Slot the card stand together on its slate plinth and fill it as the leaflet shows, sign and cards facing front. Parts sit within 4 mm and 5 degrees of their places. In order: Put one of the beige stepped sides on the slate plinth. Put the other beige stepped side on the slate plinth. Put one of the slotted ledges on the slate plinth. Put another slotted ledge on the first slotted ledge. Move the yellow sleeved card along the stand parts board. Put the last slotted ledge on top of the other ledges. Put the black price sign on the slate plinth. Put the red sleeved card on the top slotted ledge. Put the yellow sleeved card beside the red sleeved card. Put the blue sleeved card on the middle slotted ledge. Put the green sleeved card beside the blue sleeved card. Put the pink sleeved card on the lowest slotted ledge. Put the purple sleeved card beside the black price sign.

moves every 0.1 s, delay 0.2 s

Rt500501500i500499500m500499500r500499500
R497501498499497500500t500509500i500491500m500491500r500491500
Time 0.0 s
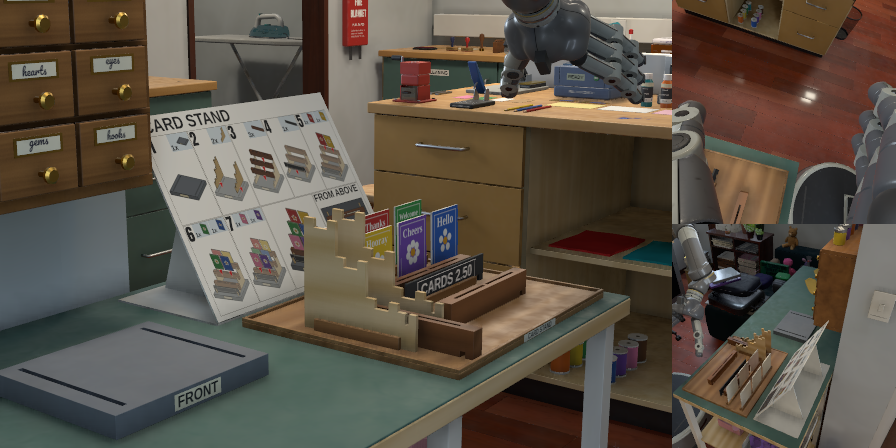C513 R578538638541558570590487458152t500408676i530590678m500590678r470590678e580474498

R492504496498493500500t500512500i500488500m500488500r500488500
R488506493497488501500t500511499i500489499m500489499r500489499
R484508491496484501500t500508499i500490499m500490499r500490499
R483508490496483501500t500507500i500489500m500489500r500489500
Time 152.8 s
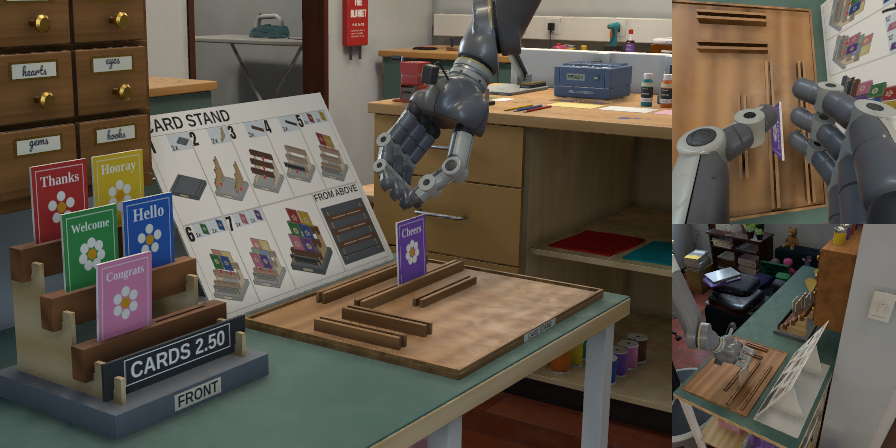C513 R523575630453580463427488567012t500481676i530516679m500517679r470516678e589451593

hold
hold
R499509501
R498518501
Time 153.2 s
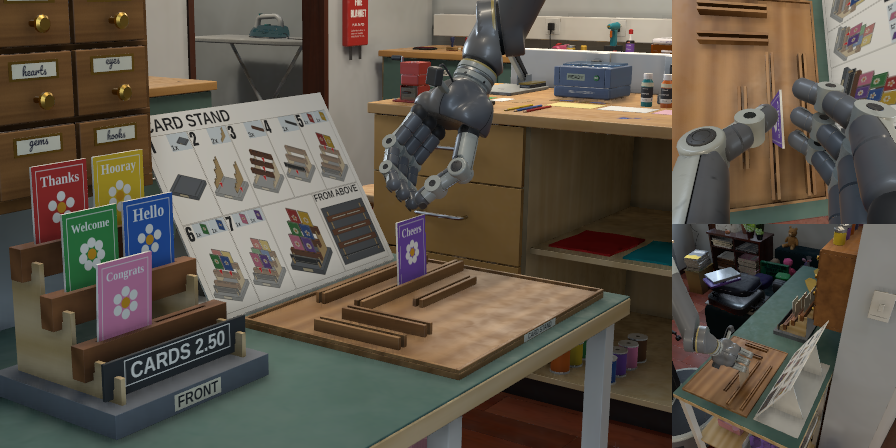C513 R523576630453580463427488567012t500481676i530516679m500517679r470516678e588451594

R499525500
R501526500
R501523499
R501517499
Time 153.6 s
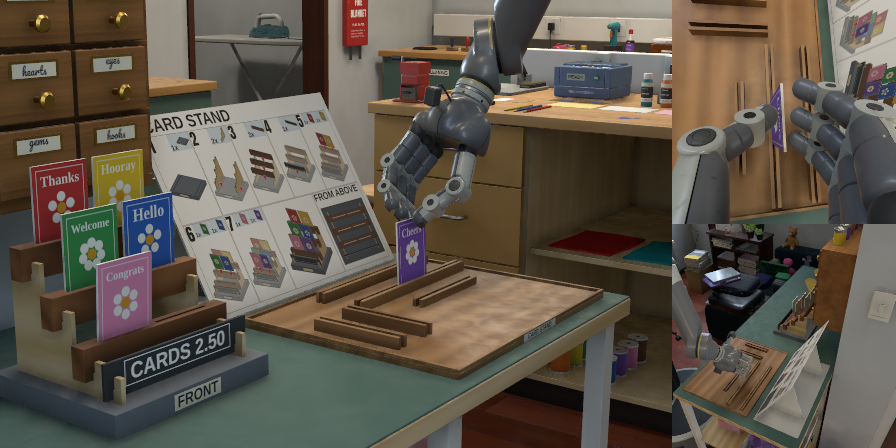C513 R523585631453580462426488567012t500481676i530516679m500517679r470516678e586457599

R501509499
R500503500
hold
Rt500505500i500495500m500495500r500495500
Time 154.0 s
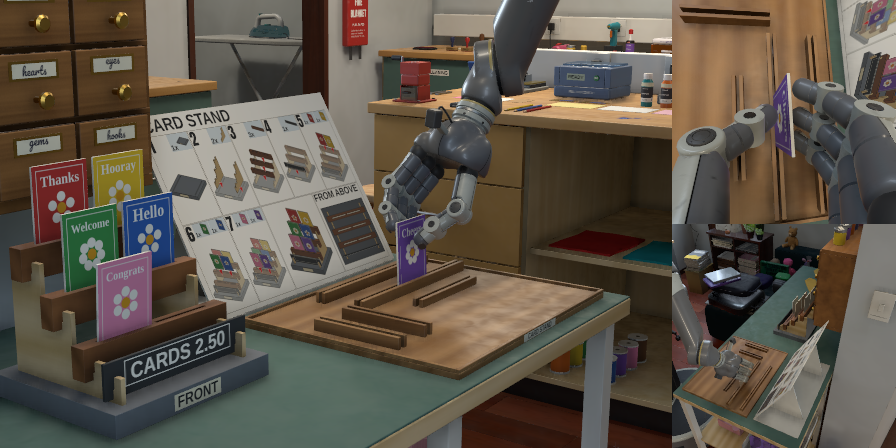C513 R523590630453580463427488567012t500481676i530516679m500517679r470516678e586459601

Ri500494500m500494500r500494500
Rt500506500i500494500m500494500r500494500
Rt500506500i500494500m500494500r500494500
R500499500t500506500m500495500
R500494500t500503498i500498498m500498498r500498498
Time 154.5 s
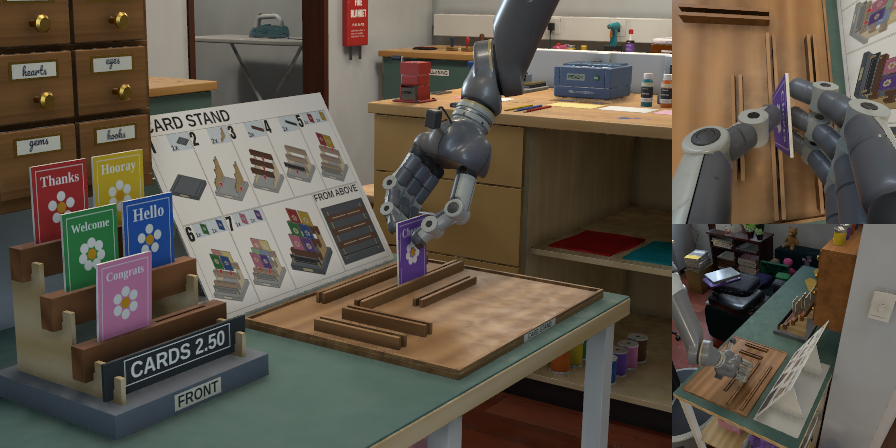C513 R523590630453580463427488567002t500486676i530511679m500511679r470511679e586459601

R500489500t500507496i500496497m500497497r500496497
R500488500t500510495i500495497m500495497r500495497
R500490500
R500494500
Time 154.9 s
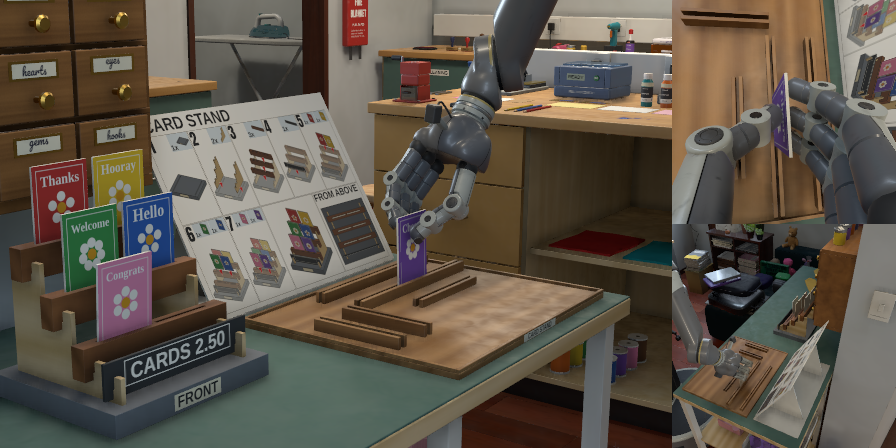C513 R523587631453580463427488567000t500487676i530510678m500510678r470509678e586457599

hold
hold
hold
R492496490
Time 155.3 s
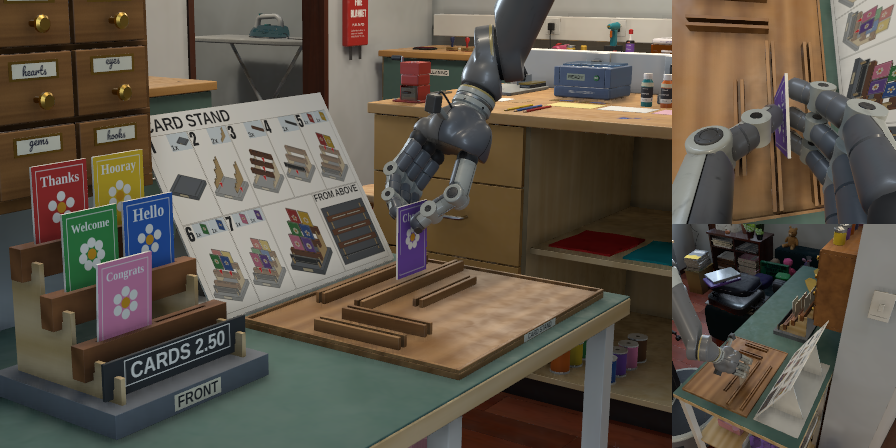C513 R523585630453580463427488567000t500488676i530510678m500510678r470509678e587456598

R483492478
R475490468501500501500
R470490462
R470492460
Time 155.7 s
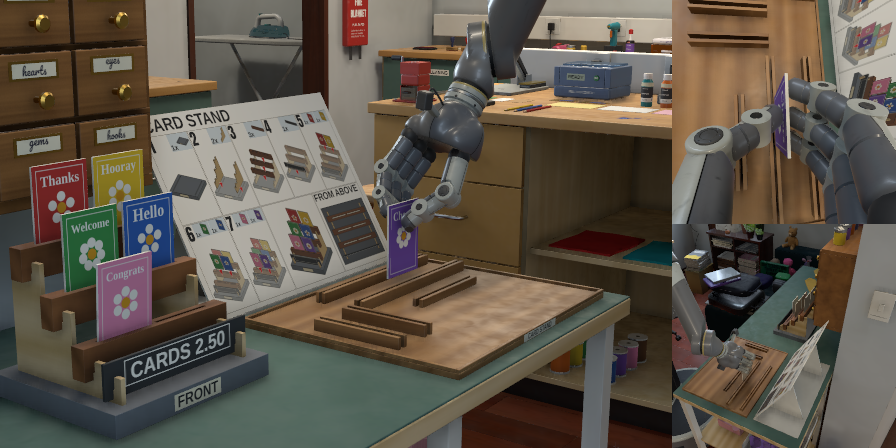C513 R516582622453580463427487567000t500488676i530510678m500510678r470509678e585453593

R469494460501500501500
R469494460
R470493460
R469491460500500501500
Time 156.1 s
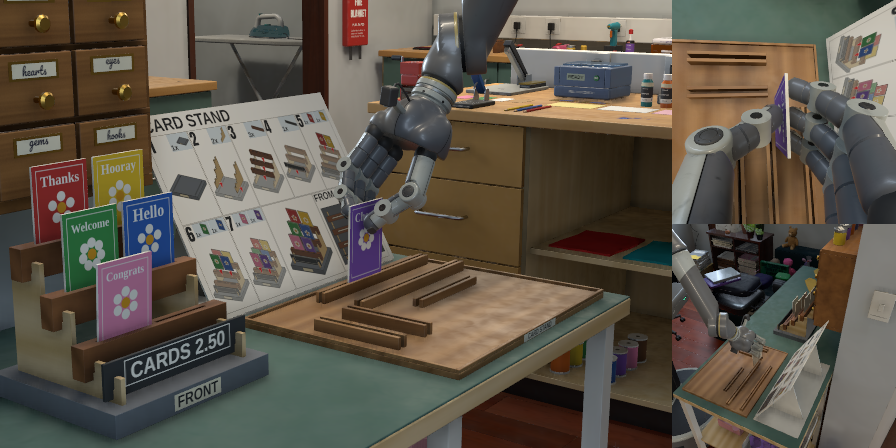C513 R503579604452580464427486567000t500488676i530510678m500510678r470509678e581448585

R469490460
R470489459501500501500
R471487460
R471486460
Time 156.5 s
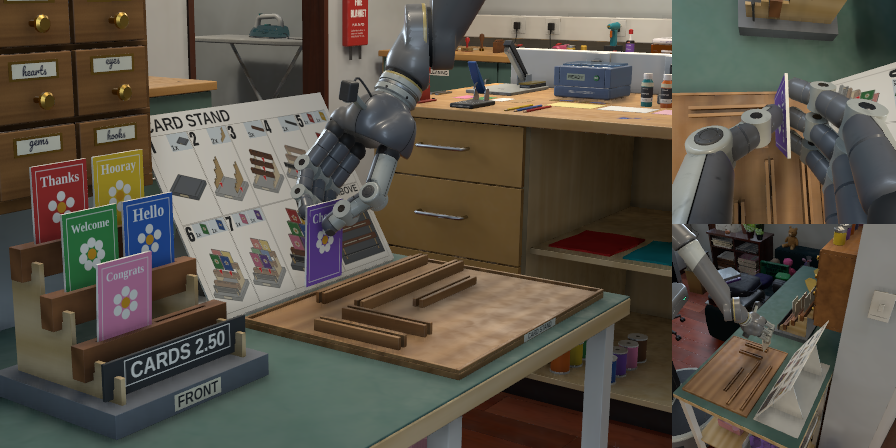C513 R489575586451580465427485567000t500488676i530510678m500510678r470509678e577445576

R470486460500500502500
R470488460
R470489460501500501500
R470492460
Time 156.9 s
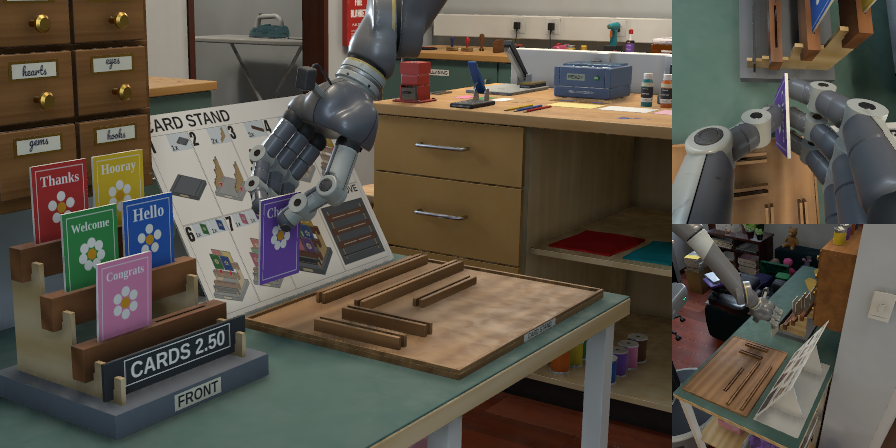C513 R476569568450579465427484567000t500488676i530510678m500510678r470509678e573443567

R470495459501500501500e485502481
R469498460e483505483
R470502462500500502500e482508486
R476508471e482510491
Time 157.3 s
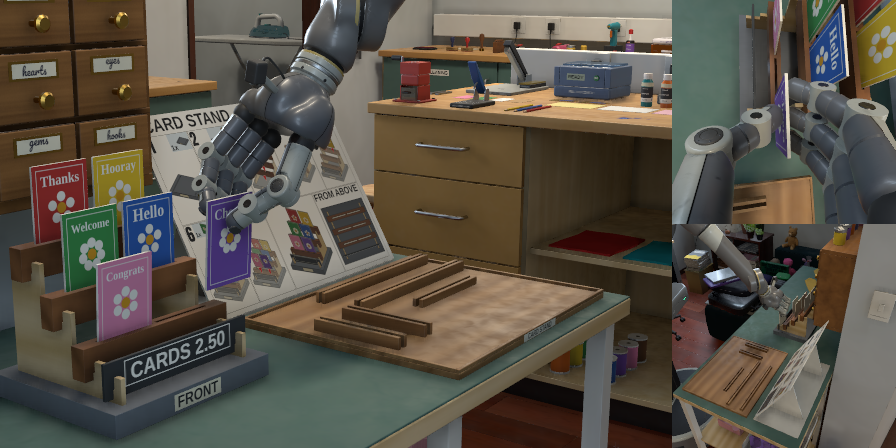C513 R462567550450579466427482566000t500488676i530510678m500510678r470509678e566444559

R483512481e485510497
R492509491e491507501
Re498502502
hold
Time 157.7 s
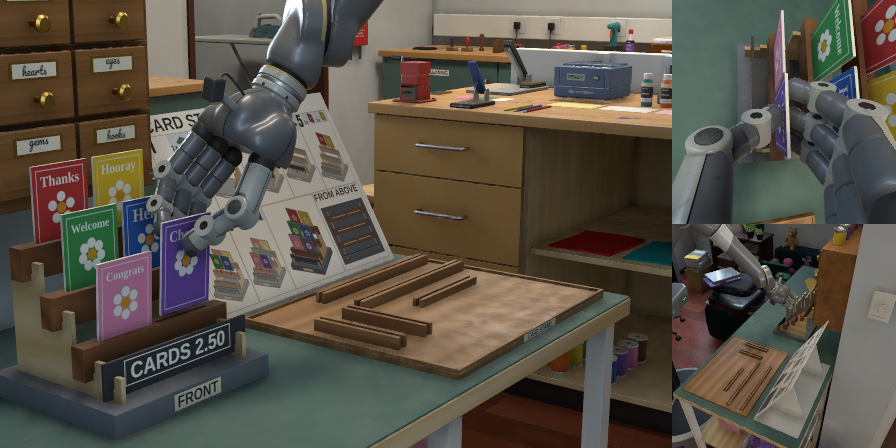C513 R454571541449579466427482566000t500488676i530510678m500510678r470509678e561447556

hold
hold
R499501501
R499502501
R499503501
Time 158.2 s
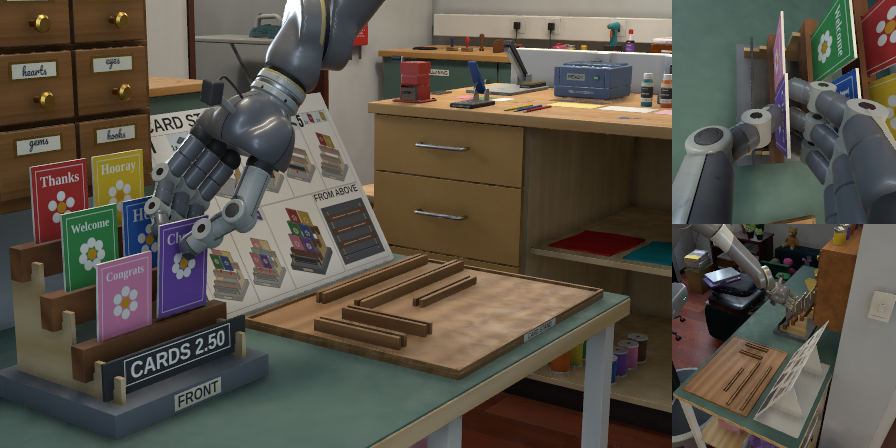C513 R454571541449579466427481566000t500488676i530510678m500510678r470509678e560448557

R500503501
R500503501
R500503500
R499505500501501500500
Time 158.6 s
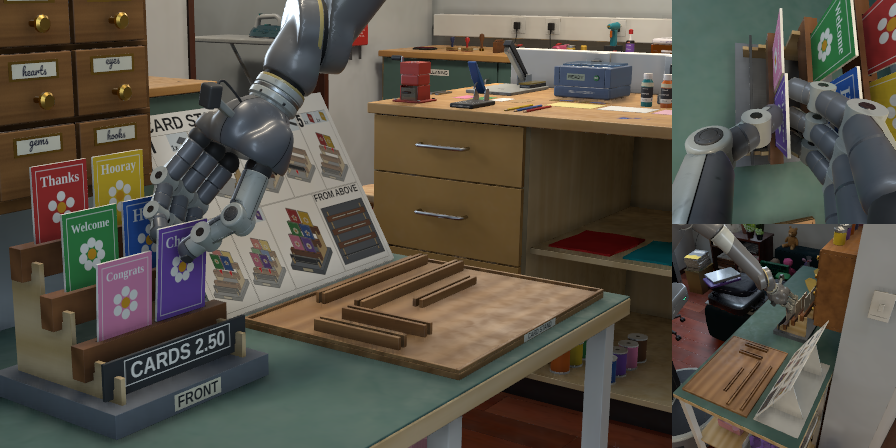C513 R454572541449579466427481566000t500488676i530510678m500510678r470509678e559449558

R499506501501502500500
R499507501501503501500
R499507502501504502500
R499506501
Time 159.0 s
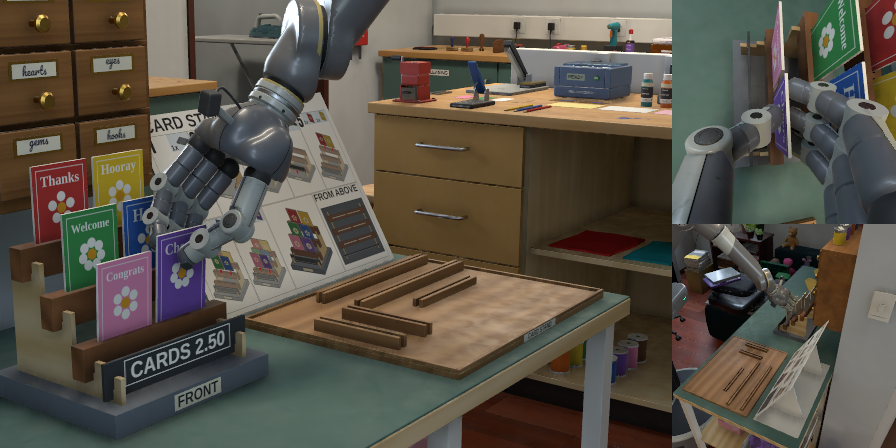C513 R453575542448579468429480567000t500488676i530510678m500510678r470509678e558450558

R499505501501502501500
R499503500500502501500
R500502500500502500500
hold
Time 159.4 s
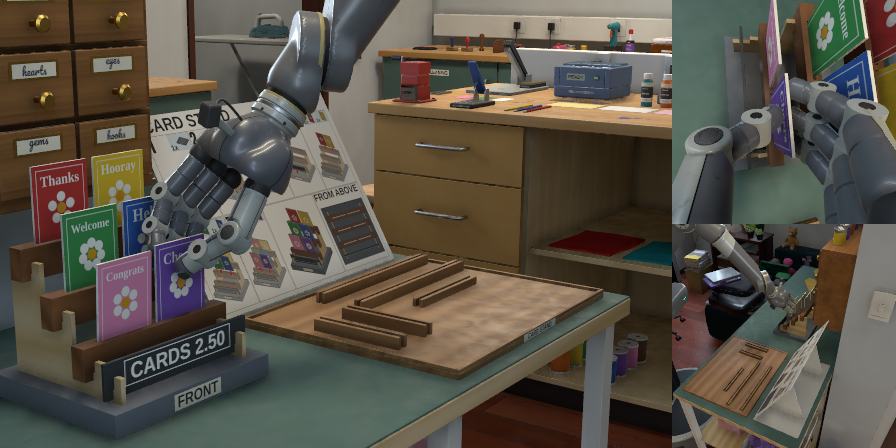C513 R453577542445578471432478570000t500488676i530510678m500510678r470509678e558451561

hold
hold
R500500500501501502500t500505498i500497499m500498499r500498499
R501500499503503504500t500499500i500499500m500499500r500499500
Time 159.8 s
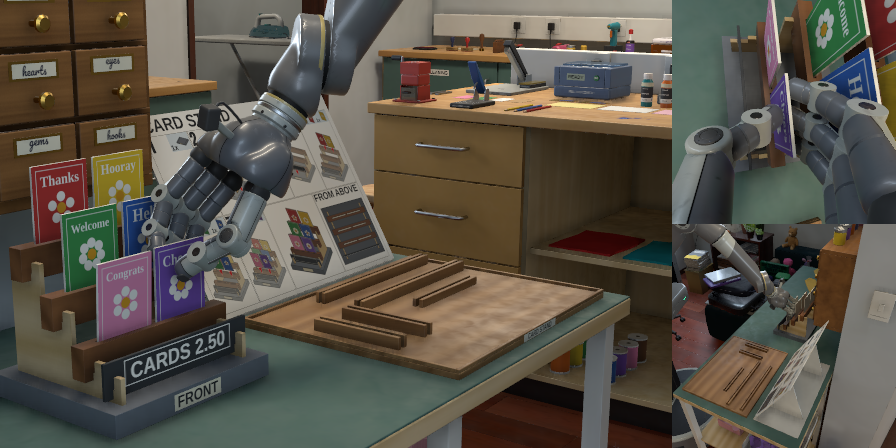C513 R453578542445578471433479571000t500488676i530510678m500510678r470509678e558451560

Rt500498500i500502500m500502500r500501500
Rt500497500i500503500m500503500r500503500
Rt500496500i500504500m500504500r500504500
hold
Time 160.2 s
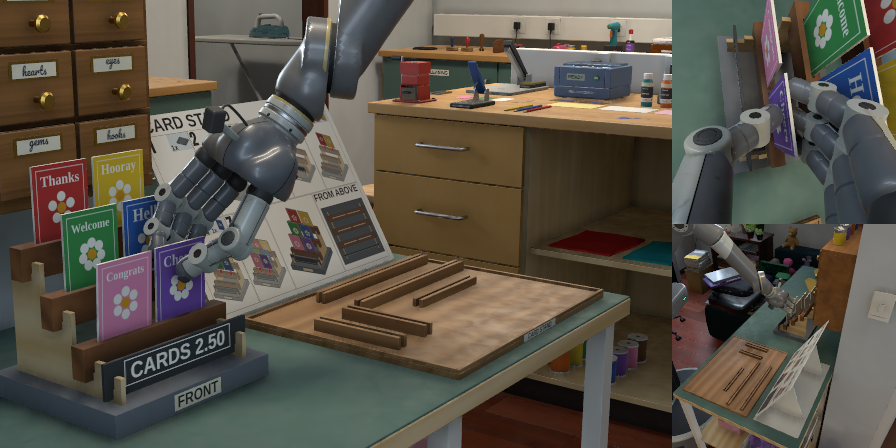C513 R453578542441577475435474572002t500486676i530511678m500511678r470511678e560451565

Ri500503500m500503500r500503500
R500500500
hold
hold
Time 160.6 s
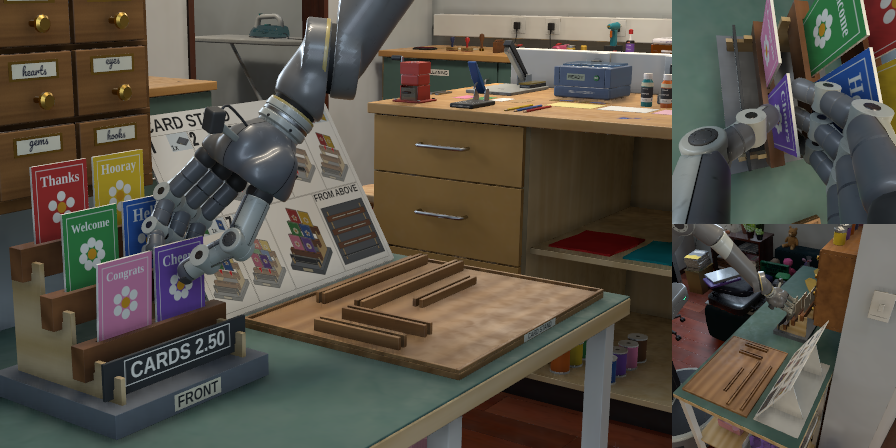C513 R453578542441577475435474572009t500483676i530515678m500515678r470515678e560451565

hold
R499487501
R499473501
R503462497
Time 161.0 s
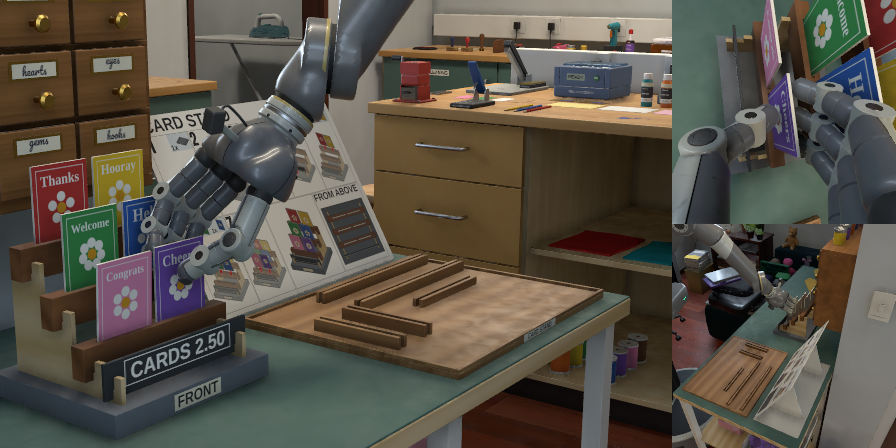C513 R453576542441577475435474572010t500482676i530516678m500516678r470515678e560450563

R507459494t500496500i500503500m500503500r500504500
R511458492t500488500i500512500m500512500r500512500
R514459490t500480500i500517500m500517500r500517500
R519463486t500475500i500518500m500518500r500518500
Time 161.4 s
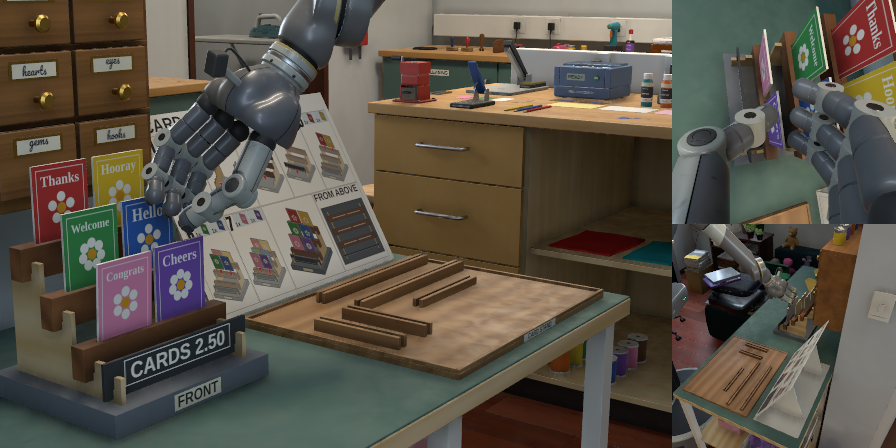C513 R455558540441577475436474572017t500479676i530519678m500519678r470519678e570440551

R523469482t500479500i500520500m500520500r500520500
R522479482
R517488487
R509495493r500504500
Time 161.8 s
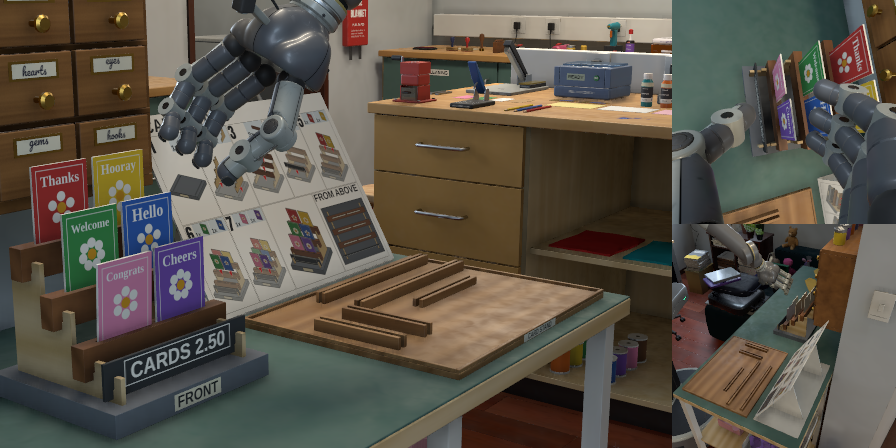C513 R464544533441577475436474572064t500455676i530542679m500542678r470542678e584432542

hold
hold
hold
hold
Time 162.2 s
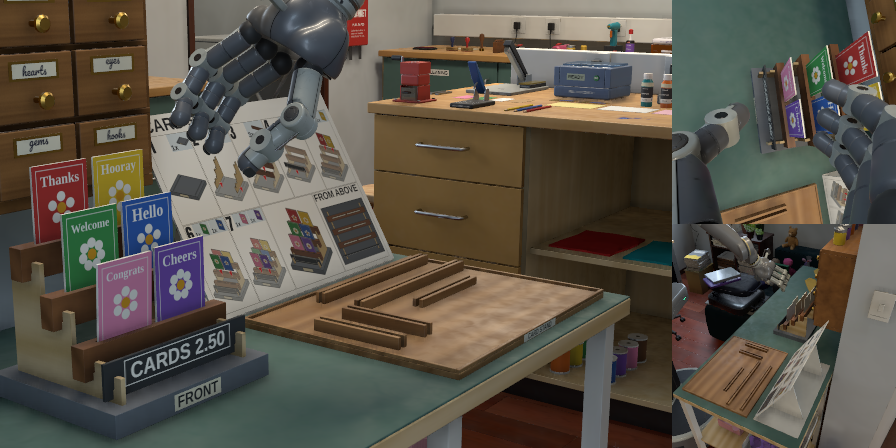C513 R467543531441577475436474572069t500452676i530545678m500545678r470545678e587431541

hold
hold
hold
hold
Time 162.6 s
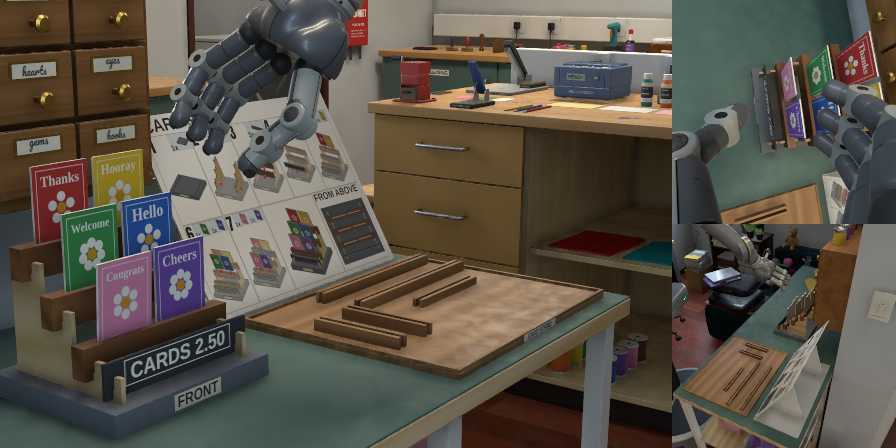C513 R467543531441577475435474572069t500452676i530545678m500545678r470545678e586431541

hold
hold
hold
hold
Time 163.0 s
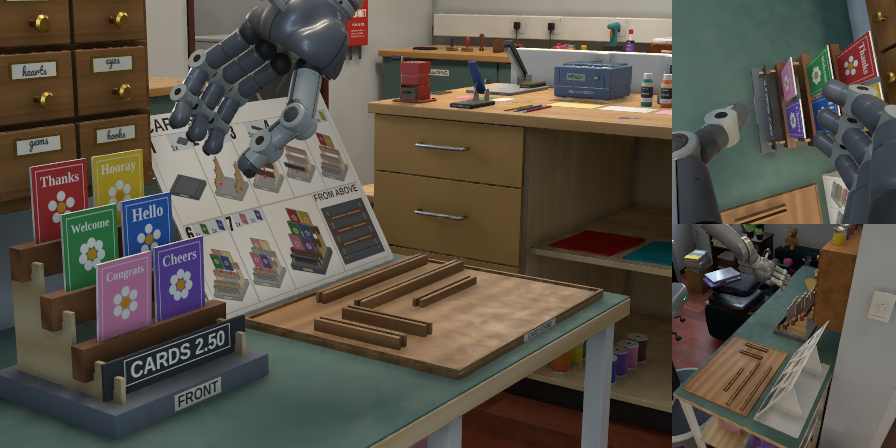C513 R467543531441577475435474572069t500452676i530545678m500545678r470545678e586431541

done
